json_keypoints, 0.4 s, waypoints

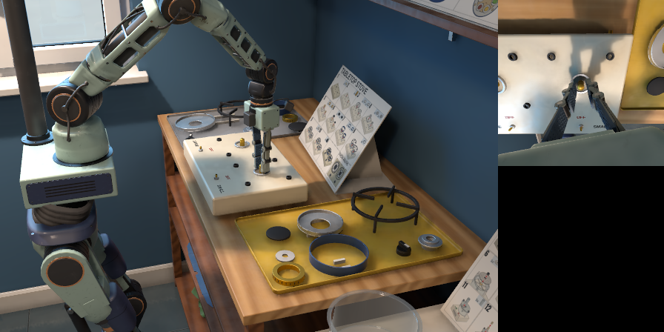R 521 32 930, 0 0 -100, 26 -97 0, 24. Base. Camera 47 -1409 1667, 26 86 -44, 96 -29 -1
{"arm": {"points": [520.5, 32.2, 1049.7, 515.1, 53.4, 929.7, 526.3, 11.2, 929.7]}, "base": [0.0, 0.0, 0.000]}

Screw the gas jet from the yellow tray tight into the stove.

{"arm": {"points": [520.6, 32.3, 1049.6, 518.2, 42.5, 929.6, 523.4, 22.4, 929.6]}, "base": [0.0, -0.2, 0.000]}
